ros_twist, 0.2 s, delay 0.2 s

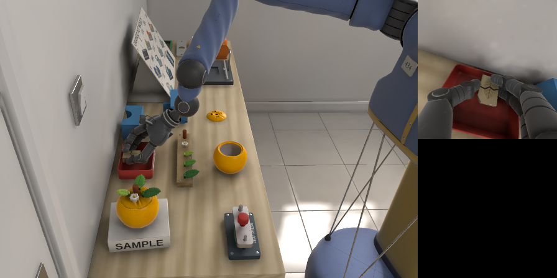R 986 -187 44, 70 -9 -71, 3 -99 16, 25, tips 0 -25 176, 15 15 174, -15 30 178. Camera 968 844 858, -18 -78 -60, -98 21 3

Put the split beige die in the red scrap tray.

twist: {linear: {x: 0.001, y: -0.001, z: -0.008}, angular: {x: 0.00, y: 0.00, z: 0.00}}
gripper: {position: 0.009}
thumb: {thumb_x: 0.000, thumb_y: 0.009, thumb_z: -0.004}
index: {index_x: 0.000, index_y: 0.000, index_z: 0.000}
middle: {middle_x: 0.000, middle_y: 0.000, middle_z: 0.000}
